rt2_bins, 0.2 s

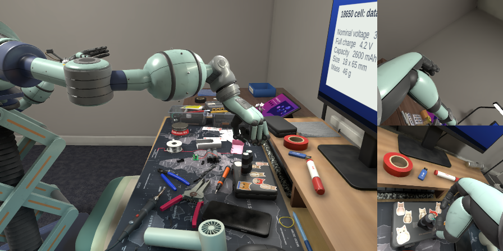R 477 -757 116, 0 -1 -100, 10 -100 1, 7, tips 17 31 106, 18 63 108, 7 43 74, -10 40 66. L 471 69 304, 37 -91 17, -89 -40 -20, 96, tips 15 12 123, 21 -106 124, 4 -106 125, -13 -107 122. Camera -92 -1129 433, 64 68 -36, 73 -69 -2

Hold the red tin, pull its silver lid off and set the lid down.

0 128 128 139 129 129 127 235 128 128 128 128 128 128 128 128 128 128 128 128 128 128 128 128 128 128 0 128 128 128 128 128 128 128 128 128 128 128 128
